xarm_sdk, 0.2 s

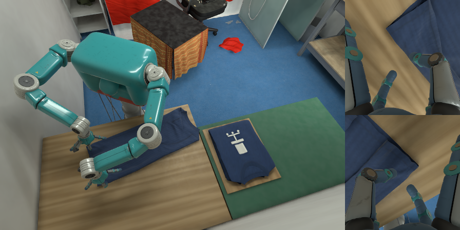R 423 -16 83, 11 -11 -99, -67 -74 1, 28, tips 0 -22 122, 94 0 110, 0 19 121, -92 0 112. L 562 167 88, 0 0 -100, -62 -78 0, 34, tips 0 24 123, 93 0 112, 0 -24 123, -92 0 113. Base. Camera 642 577 1132, -47 -18 -86, -36 93 0
right.set_servo_cartesian([422.8, -15.8, 83.1, 179.5, -9.3, -42.2])
right.set_gripper_position(187)
right.move_thumb(0.0, -21.9, 121.8)
right.move_index(94.1, 0.0, 110.5)
right.move_middle(0.0, 19.3, 121.3)
right.move_ring(-91.7, 0.0, 112.5)
left.set_servo_cartesian([561.5, 166.8, 88.2, -180.0, 0.0, -38.5])
left.set_gripper_position(232)
left.move_thumb(0.0, 24.3, 123.1)
left.move_index(92.8, 0.0, 111.5)
left.move_middle(0.0, -23.6, 122.9)
left.move_ring(-91.7, 0.0, 112.5)
base.move(0.0, 0.0, 0.0)

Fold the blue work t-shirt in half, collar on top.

right.set_servo_cartesian([422.6, -25.9, 71.6, 179.4, -6.7, -42.2])
right.set_gripper_position(236)
right.move_thumb(0.0, -24.9, 122.7)
right.move_index(96.3, 0.0, 108.5)
right.move_middle(0.0, 24.1, 122.7)
right.move_ring(-95.5, 0.0, 108.8)
left.set_servo_cartesian([564.5, 153.0, 76.6, -180.0, 0.1, -40.5])
left.set_gripper_position(239)
left.move_thumb(0.0, 24.9, 123.1)
left.move_index(96.6, 0.0, 107.8)
left.move_middle(0.0, -24.4, 123.1)
left.move_ring(-96.7, 0.0, 108.5)
base.move(0.2, -0.1, 0.1)
